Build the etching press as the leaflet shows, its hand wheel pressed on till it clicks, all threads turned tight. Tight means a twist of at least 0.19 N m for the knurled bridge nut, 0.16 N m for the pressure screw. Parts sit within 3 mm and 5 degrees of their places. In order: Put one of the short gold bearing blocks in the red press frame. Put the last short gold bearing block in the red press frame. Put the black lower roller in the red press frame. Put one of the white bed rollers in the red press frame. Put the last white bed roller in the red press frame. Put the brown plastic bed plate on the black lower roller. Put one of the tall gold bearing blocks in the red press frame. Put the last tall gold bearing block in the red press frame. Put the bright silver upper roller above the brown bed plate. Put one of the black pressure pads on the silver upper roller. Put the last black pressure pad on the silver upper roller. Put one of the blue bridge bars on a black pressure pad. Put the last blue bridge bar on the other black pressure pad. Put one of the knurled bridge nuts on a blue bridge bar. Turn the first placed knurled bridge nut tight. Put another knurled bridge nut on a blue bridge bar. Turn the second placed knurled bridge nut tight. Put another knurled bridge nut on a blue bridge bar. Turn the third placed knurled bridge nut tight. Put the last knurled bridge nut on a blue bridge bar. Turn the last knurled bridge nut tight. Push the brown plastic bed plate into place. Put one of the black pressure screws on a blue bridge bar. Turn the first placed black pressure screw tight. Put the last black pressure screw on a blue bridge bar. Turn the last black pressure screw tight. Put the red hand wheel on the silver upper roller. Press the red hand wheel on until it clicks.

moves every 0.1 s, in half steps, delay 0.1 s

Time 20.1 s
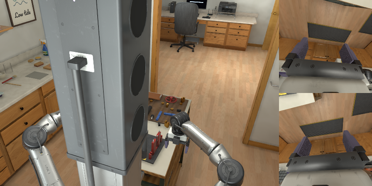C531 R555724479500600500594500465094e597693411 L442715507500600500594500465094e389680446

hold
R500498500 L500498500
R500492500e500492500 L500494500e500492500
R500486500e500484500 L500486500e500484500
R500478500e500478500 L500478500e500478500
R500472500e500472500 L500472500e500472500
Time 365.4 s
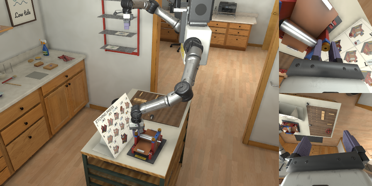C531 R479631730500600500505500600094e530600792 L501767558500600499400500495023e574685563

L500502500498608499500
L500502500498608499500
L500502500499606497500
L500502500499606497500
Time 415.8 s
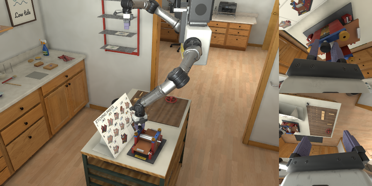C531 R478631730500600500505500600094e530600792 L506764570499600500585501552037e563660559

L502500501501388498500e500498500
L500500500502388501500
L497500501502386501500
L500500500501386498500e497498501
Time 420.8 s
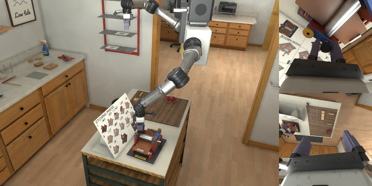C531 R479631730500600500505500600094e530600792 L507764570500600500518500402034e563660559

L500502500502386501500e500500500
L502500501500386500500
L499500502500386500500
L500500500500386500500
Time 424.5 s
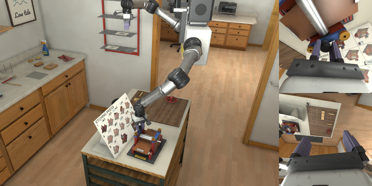C531 R478631730500600500505500600094e530600792 L506764570501600500406500466029e563661559

L500502500500612500500
L499502502500614500500
L499502502500614500500e497498501
L499502502500614500500
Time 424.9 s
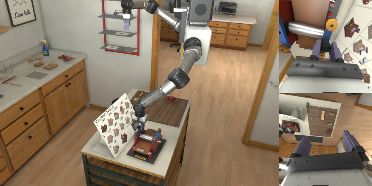C531 R479631730500600500505500600094e530600792 L506764570501600500411501546029e563661559

L499502502500614500500
L499502502500614500500
L499502502500614500500e493496502
L499502502500614500500
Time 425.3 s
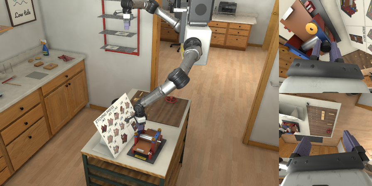C531 R479631730500600500505500600094e530600792 L506764570501600500475500597029e563661559

L499502502499614502500
L499502502499614502500
L499502502500614500500
L499502502498614499500e495496502
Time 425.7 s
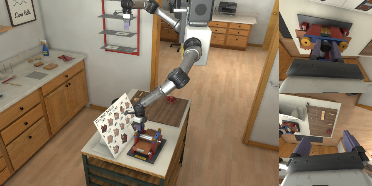C531 R479631730500600500505500600094e530600792 L506764570500600500554500584029e563660559

L499502502499614502500
L499502502499616502500
L499502502499614502500
L499502502499614502500e500498500
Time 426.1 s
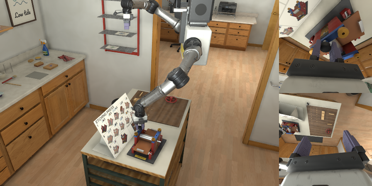C531 R479631730500600500505500600094e530600792 L506764570500600500599500515029e563660559

L499502502500614500500
L499502502500614500500
L499502502499614502500e500498500
L499502502500614500500
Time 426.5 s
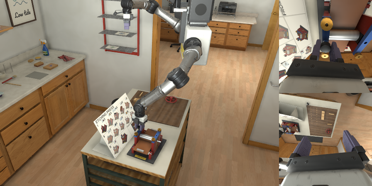C531 R479631730500600500505500600094e530600792 L506764570500600500578499437029e563660559

L499502502500614500500
L499502502500606500510
L499502502500568500506
L499502502500526500500
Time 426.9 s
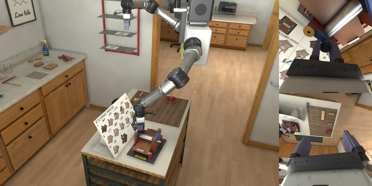C531 R479631730500600500505500600094e530600792 L506764570500600500508500400029e563660559

hold
L501500498500500500500
hold
hold
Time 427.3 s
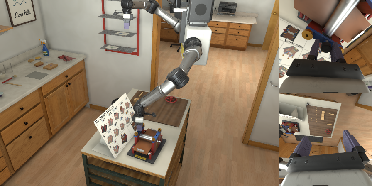C531 R479631731500600500505500600094e530600792 L506765570500600500496500400035e562660560

hold
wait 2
L500500500500454500500e493494502
L500500500500408500500
L500498500500388500500
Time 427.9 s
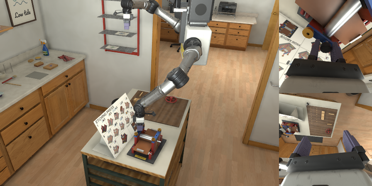C531 R478631730500600500505500600094e530600792 L506765570500600500518500402035e562660560

L503500499500386500500
L500500500500384500500
L500500500500386500500e500498500
L500500500500386500500
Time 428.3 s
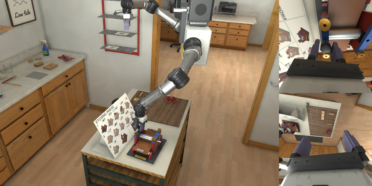C531 R478631730500600500505500600094e530600792 L506764570500600500585500448035e563660559

L500500500500386500500
L500500500500386500500e500498500
L500500500500386500500
L497500501500386500500
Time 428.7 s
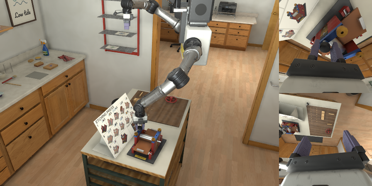C531 R479631730500600500505500600094e530600792 L506764570500600499596500528035e563660559

L502502501500386500500e497496501
L500500500502386501500
L498498499502386501500
L501500498501386498500
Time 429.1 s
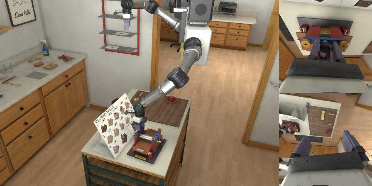C531 R478631730500600500505500600094e530600792 L506764570500600500544500590035e562660560

L502500501501386498500
L499500502500386500500e500498500
L500500500500386500500
L498500499500386500500
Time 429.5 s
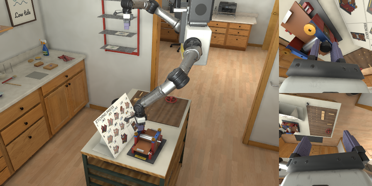C531 R479631730500600500505500600094e530600792 L506764570501600500462500593035e563660559

L500500500500388500500e500498500
L500500500500386500500
L499500502500386500500
L502500501500386500500e503498499
